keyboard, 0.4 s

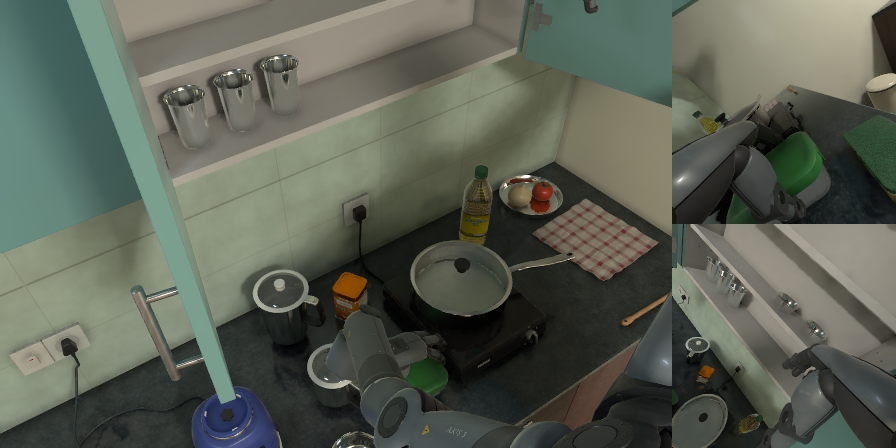R 312 364 879, 0 100 0, -74 0 67, 96, tips 17 -13 122, 29 106 124, 6 107 125, -18 107 121. L 110 1050 663, 22 97 14, -83 26 -50, 84, tips 17 -7 124, 28 -99 125, 6 -117 120, -17 -100 122. Camera 1093, -4 68 73, 100 6 0

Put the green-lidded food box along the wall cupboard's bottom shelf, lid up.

L> d2 r3 w1 x15 thumb 0 7 2 index 1 -6 0 middle 0 -7 -1
